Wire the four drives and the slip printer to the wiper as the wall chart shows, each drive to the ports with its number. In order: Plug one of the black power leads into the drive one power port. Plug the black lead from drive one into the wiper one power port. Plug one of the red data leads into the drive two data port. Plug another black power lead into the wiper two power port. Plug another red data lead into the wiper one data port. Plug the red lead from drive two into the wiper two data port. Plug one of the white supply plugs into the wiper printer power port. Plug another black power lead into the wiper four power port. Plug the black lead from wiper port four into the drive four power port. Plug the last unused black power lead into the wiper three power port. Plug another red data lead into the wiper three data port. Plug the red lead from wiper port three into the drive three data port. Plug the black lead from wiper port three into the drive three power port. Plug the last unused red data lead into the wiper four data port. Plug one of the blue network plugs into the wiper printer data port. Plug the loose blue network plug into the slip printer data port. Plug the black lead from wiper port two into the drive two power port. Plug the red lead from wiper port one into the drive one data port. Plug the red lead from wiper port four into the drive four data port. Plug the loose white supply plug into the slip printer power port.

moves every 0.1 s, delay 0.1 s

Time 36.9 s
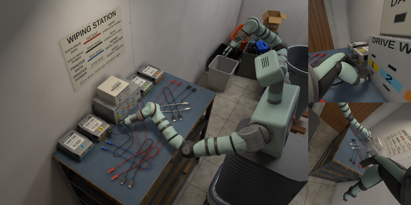C546 R620727575491598515414500449080t513490603i518589604m503590605e701725585 L452776478437569537560512579009t514476604i513447605m506462552e542768427

L500499504500493500500t502480493i503520492
L500499504500495501500
Le499495505
hold
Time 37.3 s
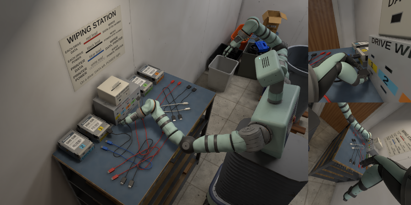C546 R620727575491598515414500449080t513490603i518589604m503590605e701725585 L453775479434569530552513585009t514476604i513447605m506462552e542767431

hold
L504499498
L508499497
L506499497t501483495i503517494
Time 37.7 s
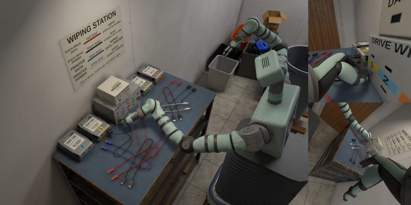C546 R620727575491598515414500449080t513490603i518589604m503590605e701725585 L454776478434569530552513585009t515476604i513447605m506462552e542768430

Lt500489497i501510497
Lt500492498i501508498
hold
hold
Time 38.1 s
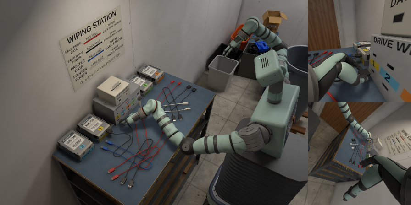C546 R620727575491598515414500449080t513490603i518589604m503590605e702725585 L454775478434568530552513585010t515476604i513447605m506462552e543768429

hold
L501498498
hold
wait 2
L499498498502508498500
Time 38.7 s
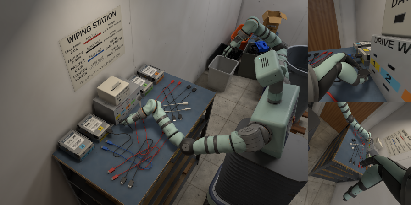C546 R620727575491598515414500449080t513490603i518589604m503590605e702725585 L454775478434569530552513585010t515476604i513447606m506462552e543768429

L497497497504516496500
L496497497503513497500t500490497i502511496
L496497499t499488497i502513496
L498499500t499491498i502509497
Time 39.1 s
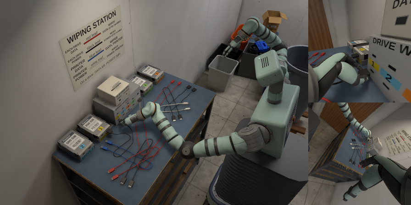C546 R620727575491598515414500449080t513490603i518589604m503590605e702725585 L453775478442570543565508576010t515477604i513447605m506462552e541768423

L499499499500499500500
L500498499500496500500
L500498499500494500500
L500499499500492500500
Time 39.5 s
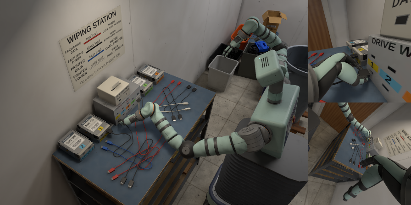C546 R620727575491598515414500449080t513490603i518589604m503590605e702725585 L452775478441570541562507578010t513477605i514447605m506462552e542767426

L501499500500491500500
L501499502500492501500t503490497
L501498503500493501500t504488497i501510497
L501499502500496500500t505485496i501512496
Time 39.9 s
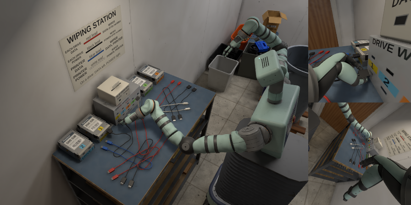C546 R620727575491598515414500449080t513490603i518589604m503590605e701725585 L452775478436569533552508585010t511477604i514448605m506462552e542766432

Lt505484495i502514495
Lt505482494i503516494
Lt505480493i503518493
Lt505479493i503519492
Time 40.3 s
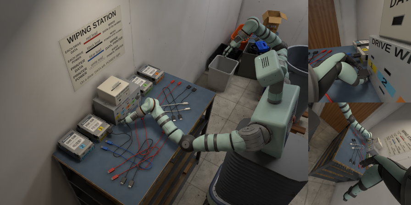C546 R620727575491598515414500449080t513490603i518589604m503590605e701725585 L453775479435569532551508586009t512476604i514447605m506462552e542766432

hold
L499500499502499501500
L500501500509498506500
L501503501516497511500t506480493i498520492
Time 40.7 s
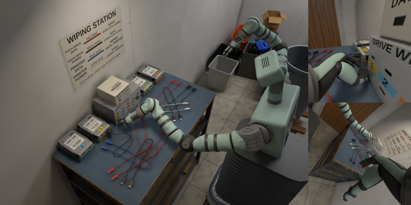C546 R621727575491598515414500449080t513490603i518589604m503590605e701725585 L453775479434567533549506587008t512476604i519448605m506462552e543768431

L499502501515495507500e506511503
L498500502510494500500t503481493i496519492
L498500503502498500500e503501513
L498500503496502502500e502502507
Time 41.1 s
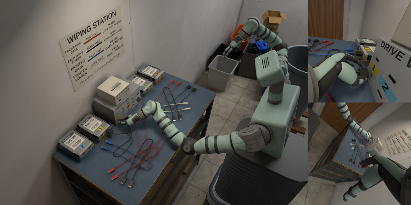C546 R621727575491598515414500449080t513490603i518589604m503590605e701725585 L453775479427556539543493590007t509475603i521448605m506462552e545771433

L498500502499500500500
L499499501505497498500
hold
L499500501502499499500
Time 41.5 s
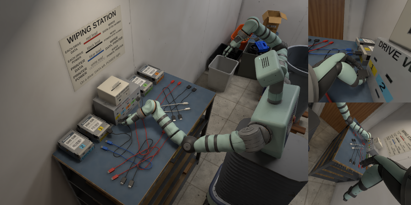C546 R621727575491598515414500449080t513490603i518589604m503590605e701725585 L452775480427556538542492591008t508475603i515448605m506462552e545771435

hold
L499500500500500500500
hold
L498499500501502498500
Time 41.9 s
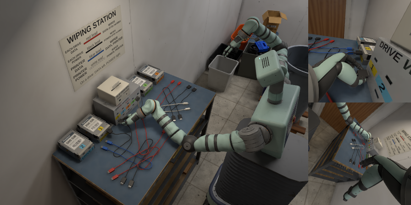C546 R620727575491598515414500449080t513490603i518589604m503590605e701725585 L452775480427556538541492591008t508475603i515448605m506462552e545771436

L498498500503503496500
L498498500504500496500
L498500501504497497500
L498500501499500500500
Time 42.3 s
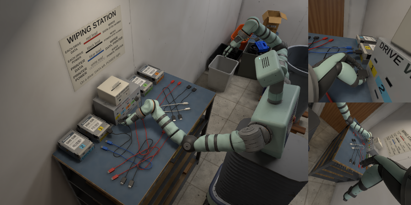C546 R621727575491598515414500449080t513490603i518589604m503590605e701725585 L452775480430558541541486590008t508475603i515448605m506462552e545770437

L498500501495504503500
L498500501498502501500
L498500501504498498500
hold
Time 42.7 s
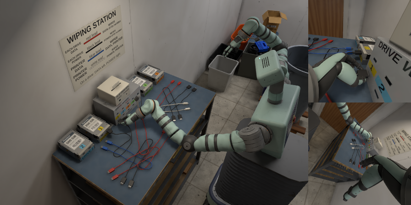C546 R620727575491598515414500449080t513490603i518589604m503590605e701725585 L452775480430558540542488590008t508475603i515448605m506462552e545770436

L499500501501499499500
hold
hold
hold
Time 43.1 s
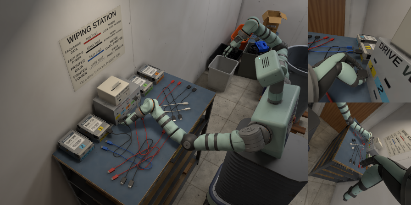C546 R620727575491598515414500449080t513490603i518589604m503590605e701725585 L452775480430559540540486591008t508475603i515448605m506462552e545770437

L498500501501501500500t508476491i503524489
L497500501502502500500t509465483i505534480m500500501
L497501501t509464481i506535478
L497501501502500499500t511463481i508536478
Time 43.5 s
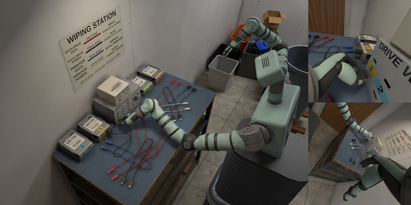C546 R621727575491598515414500449080t513490603i518589604m503590605e701725585 L451775480430558542541485590007t506475603i514448605m506462553e545770436

L496501503505498498500
L496501504506496497500
L495501505501498499500
L494501506496502502500
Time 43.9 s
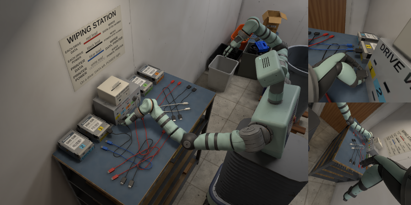C546 R621726574491598515414500449080t513490603i518589604m503590605e701725585 L451775480430558542537479590006t504474602i513448605m506462553e545768439

L494501506499500501500
L494502505505497498500t513465482m500500499
L495501505505497498500
hold
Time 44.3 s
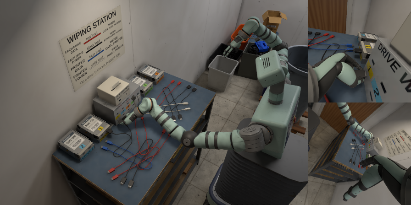C546 R621727574491598515414500449080t513490603i518589604m503590605e701725585 L450775481430558541535478591005t501472602i513448605m506462553e544766441

L497502504
L497502504500501500500
hold
hold
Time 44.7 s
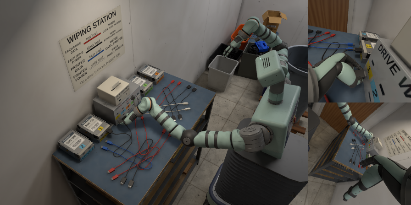C546 R621727574491598515414500449080t513490603i518589604m503590605e701725585 L450775481430558541534477591005t501472601i513448605m506462552e544766441

hold
L497501504499500498500
L496501505498500496500
L496501505498500496500
L496501505500499497500
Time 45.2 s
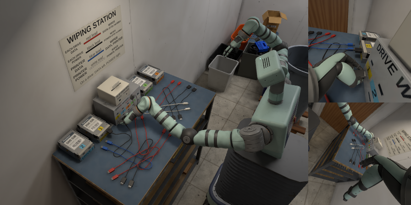C546 R621727575491598515414500449080t513490603i518589604m503590605e701725585 L449775481432562539532478592004t500471601i513447605m506462552e544762443

L496502505502497498500
L496502505504497498500
L495502505500501500500
L495502506496504502500
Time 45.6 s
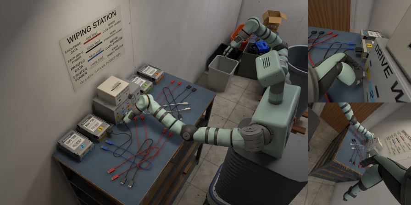C546 R621726574491598515414500449080t513490603i518589604m503590605e701725585 L449775481432563538528475593003t498470600i514447605m506462552e544759445

L495502505499501501500
L496502505504497499500
L496502505504498499500
hold
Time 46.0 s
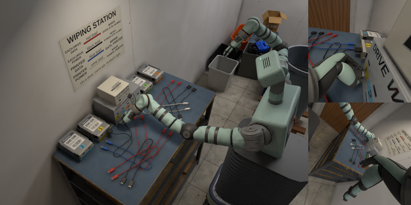C546 R621726574491598515414500449080t513490603i518589604m503590605e701725585 L448775482432564537527475593003t498470600i513447605m506462552e544757447

hold
hold
Le505498512
Le509500519
Le509499519
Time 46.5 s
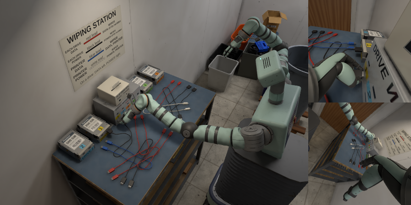C546 R621726574491598515414500449080t513490603i518589604m503590605e701725585 L448775482432564537527475593002t497470600i513448605m506462552e546758450

Le508497519
Le508495518
Le507492517
Le507490517
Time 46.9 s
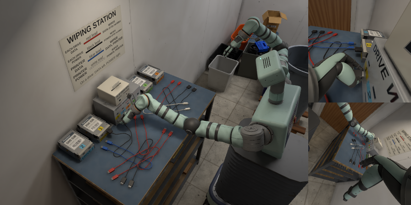C546 R621727574491598515414500449080t513490603i518589604m503590605e701725585 L448775482432564537527475593002t497470600i513448605m506462552e550758458

Le506488516
Le505486514
Le504485512
Le503484510
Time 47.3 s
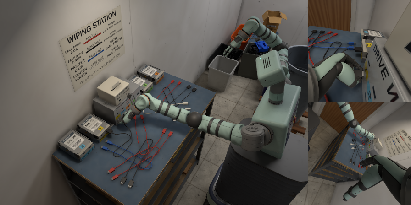C546 R621726575491598515414500449080t513490603i518589604m503590605e701725585 L448775482432564537527475593002t497469600i513447605m506462552e554754465

Le502483509
Le501482507
L496502504e500481505
Le498481503
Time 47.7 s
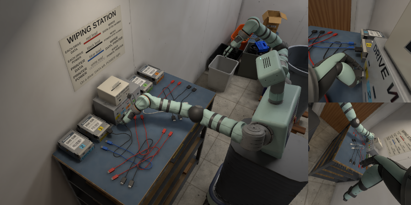C546 R621727575491598515414500449080t513490603i518589604m503590605e701725585 L448775482432564537527475593002t497469600i513448605m506462552e556746470

Le497483501
L496502505
hold
hold
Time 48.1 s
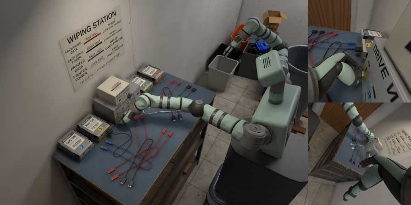C546 R621727574491598515414500449080t513490603i518589604m503590605e701725585 L448775482432564537527475593002t497469600i513447605m506462552e556742471

hold
Lt518472487i507535480
Lt517477492i505530485e496507495
L496502504t517481494i505527488e495515493
Lt517483496i504524490e495518491
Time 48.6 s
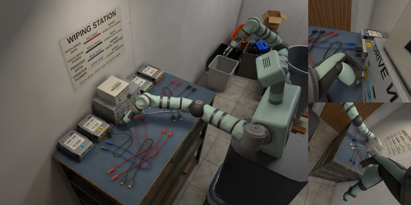C546 R621727575491598515414500449080t513490603i518589604m503590605e701725585 L448775482432564537527475593003t497470600i513447605m506462552e556745470

Lt516485497i503522491e493517489
Lt516486497i504521492e493516487
Lt515487497i503520492e491514486
Lt512488497i499520492e489511483
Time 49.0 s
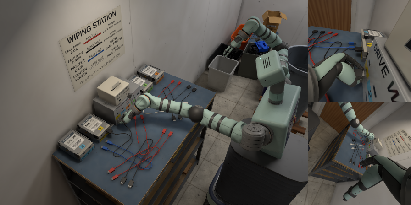C546 R621726574491598515414500449080t513490603i518589604m503590605e701725585 L449776482433564536526475593003t502470602i518446606m506462552e555753467

L493500504501501501500e488509482
Lt512489498i501520493e489508483
Li503519493e490507483
Le489504482
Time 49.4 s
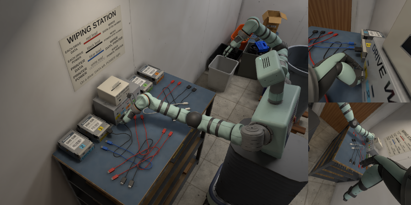C546 R621727575491598515414500449080t513490603i518589604m503590605e701725586 L448775482432564536526475593005t501471602i513445606m506462552e551757460

L496503504t508493499i502512497e491501484
L496505505502501501500t501499500i500502500e494499491
L496506505501503502500t500501500i500499500e498501496
L495506505497508503500t500502500i500499500
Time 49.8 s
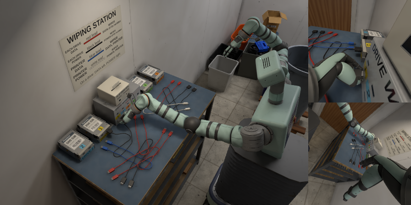C546 R621726574491598515414500449080t513490603i518589604m503590605e701725585 L448775482432563537527475593006t500471601i512443606m506462552e549759456

L497505502494511504500t501504500i501500499
L501504498493512505500i501501499
L506503494494511504500t504509502i501496500m500501502
L511500490494510504500t507509502i501496500m500501504
